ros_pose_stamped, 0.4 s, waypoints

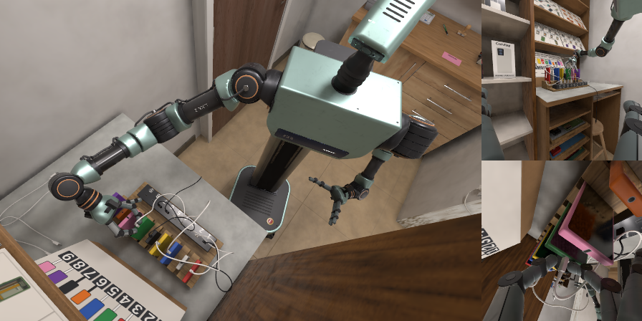R 519 -446 1044, 11 67 -73, -89 -27 -37, 57, tips 0 -15 144, 12 104 128, -12 15 142. L 165 169 947, 56 -80 20, -81 -58 -5, 126, tips 0 96 132, 12 -103 128, -12 -103 128. Base. Camera 558 -167 1848, -44 -3 -90, -32 94 12
right_pose: {position: {x: 0.5186, y: -0.4460, z: 1.0439}, orientation: {x: -0.781, y: 0.505, z: 0.149, w: 0.335}}
right_gripper: {position: 0.0574}
right_thumb: {thumb_x: 0.0000, thumb_y: -0.0154, thumb_z: 0.1435}
right_index: {index_x: 0.0115, index_y: 0.1036, index_z: 0.1282}
right_middle: {middle_x: -0.0115, middle_y: 0.0146, middle_z: 0.1420}
left_pose: {position: {x: 0.1655, y: 0.1692, z: 0.9472}, orientation: {x: 0.554, y: -0.306, z: 0.695, w: 0.342}}
left_gripper: {position: 0.1261}
left_thumb: {thumb_x: 0.0000, thumb_y: 0.0961, thumb_z: 0.1324}
left_index: {index_x: 0.0115, index_y: -0.1033, index_z: 0.1280}
left_middle: {middle_x: -0.0115, middle_y: -0.1033, middle_z: 0.1280}
base: {forward: 0.0000, left: 0.0000, turn_left: 0.000}

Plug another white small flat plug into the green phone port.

right_pose: {position: {x: 0.5185, y: -0.4460, z: 1.0438}, orientation: {x: -0.781, y: 0.505, z: 0.149, w: 0.335}}
right_gripper: {position: 0.0623}
right_thumb: {thumb_x: 0.0000, thumb_y: -0.0104, thumb_z: 0.1435}
right_index: {index_x: 0.0115, index_y: 0.1036, index_z: 0.1283}
right_middle: {middle_x: -0.0115, middle_y: 0.0346, middle_z: 0.1453}
left_pose: {position: {x: 0.1652, y: 0.1696, z: 0.9471}, orientation: {x: 0.553, y: -0.306, z: 0.695, w: 0.342}}
left_thumb: {thumb_x: 0.0000, thumb_y: 0.0960, thumb_z: 0.1325}
left_index: {index_x: 0.0115, index_y: -0.1034, index_z: 0.1279}
left_middle: {middle_x: -0.0115, middle_y: -0.1034, middle_z: 0.1279}
